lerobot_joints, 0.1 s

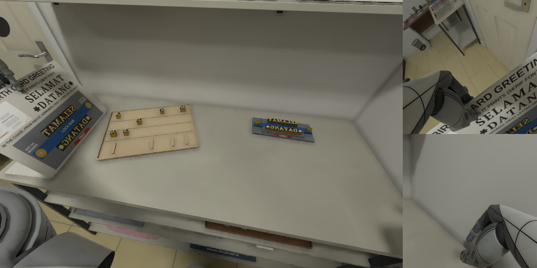R joints 1 33 7 136 1 -98 71, 497 -489 919, 42 4 -91, 48 -86 19, 9, tips 16 33 134, 17 68 135, 7 47 80, -11 43 72. L joints 81 103 -92 69 93 -83 83, 446 829 1048, 6 -34 -94, 17 -92 35, 0, tips 17 -43 134, 24 -56 135, 7 -55 136, -11 -43 66. Torso joints 670. Base. Head 18 45. Camera 131 28 1371, 67 22 -71, 31 -95 0
{"right_j1.pos": 0.7, "right_j2.pos": 33.4, "right_j3.pos": 7.3, "right_j4.pos": 136.4, "right_j5.pos": 0.7, "right_j6.pos": -98.1, "right_j7.pos": 71.3, "right_grip.pos": 9, "right_thumb_x.pos": 15.6, "right_thumb_y.pos": 32.7, "right_thumb_z.pos": 134.5, "right_index_x.pos": 16.6, "right_index_y.pos": 68.5, "right_index_z.pos": 134.9, "right_middle_x.pos": 6.9, "right_middle_y.pos": 47.1, "right_middle_z.pos": 80.3, "right_ring_x.pos": -10.7, "right_ring_y.pos": 43.2, "right_ring_z.pos": 71.5, "left_j1.pos": 80.9, "left_j2.pos": 103.1, "left_j3.pos": -91.5, "left_j4.pos": 69.4, "left_j5.pos": 93.0, "left_j6.pos": -82.9, "left_j7.pos": 83.4, "left_grip.pos": 0, "left_thumb_x.pos": 17.3, "left_thumb_y.pos": -42.8, "left_thumb_z.pos": 133.6, "left_index_x.pos": 24.2, "left_index_y.pos": -55.6, "left_index_z.pos": 134.8, "left_middle_x.pos": 7.2, "left_middle_y.pos": -55.2, "left_middle_z.pos": 135.5, "left_ring_x.pos": -10.7, "left_ring_y.pos": -43.3, "left_ring_z.pos": 66.2, "t1.pos": 670.4, "forward.pos": 0.0, "left.pos": 0.0, "turn_left.pos": 0.0, "pan.pos": 18.1, "tilt.pos": 45.0}

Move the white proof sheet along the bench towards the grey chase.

{"right_j1.pos": 0.5, "right_j2.pos": 33.2, "right_j3.pos": 7.4, "right_j4.pos": 136.3, "right_j5.pos": 0.6, "right_j6.pos": -97.4, "right_j7.pos": 71.4, "right_grip.pos": 9, "right_thumb_x.pos": 15.5, "right_thumb_y.pos": 32.2, "right_thumb_z.pos": 133.8, "right_index_x.pos": 16.3, "right_index_y.pos": 69.1, "right_index_z.pos": 135.0, "right_middle_x.pos": 7.0, "right_middle_y.pos": 47.0, "right_middle_z.pos": 80.6, "right_ring_x.pos": -10.7, "right_ring_y.pos": 43.2, "right_ring_z.pos": 71.6, "left_j1.pos": 82.5, "left_j2.pos": 105.9, "left_j3.pos": -90.1, "left_j4.pos": 80.2, "left_j5.pos": 87.0, "left_j6.pos": -85.7, "left_j7.pos": 91.9, "left_grip.pos": 0, "left_thumb_x.pos": 22.8, "left_thumb_y.pos": -83.6, "left_thumb_z.pos": 109.6, "left_index_x.pos": 20.4, "left_index_y.pos": -35.1, "left_index_z.pos": 124.1, "left_middle_x.pos": 3.9, "left_middle_y.pos": -32.8, "left_middle_z.pos": 121.0, "left_ring_x.pos": -10.7, "left_ring_y.pos": -44.3, "left_ring_z.pos": 63.2, "t1.pos": 670.5, "forward.pos": -0.1, "left.pos": 0.2, "turn_left.pos": 0.0, "pan.pos": 18.1, "tilt.pos": 45.0}
